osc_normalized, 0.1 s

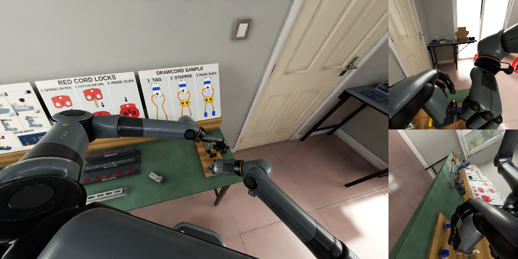R 420 -10 847, 41 27 -87, -24 95 18, 0, tips 17 39 108, 24 52 109, 6 44 68, -13 42 60. L 460 -12 909, -38 -38 -84, -63 77 -6, 5, tips 17 -31 108, 25 -62 109, 6 -44 74, -13 -40 67. Base. Head 15 49. Camera 126 20 1456, 64 17 -75, 26 -97 0

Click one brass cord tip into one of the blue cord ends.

[0.013, -0.017, 0.040, 0.067, -0.096, 0.033, 1.00, 0.000, 0.000, 0.000, 0.000, 0.000, 0.000, 0.000, 0.000, 0.000, 0.000, 0.000, 0.000, 0.000, 0.000, 0.000, 0.000, 0.000, 0.000, 0.88, 0.000, 0.000, 0.000, 0.000, 0.000, 0.000, 0.000, 0.000, 0.000, 0.000, 0.000, 0.000, 0.000, 0.000, 0.000, 0.000, 0.000]
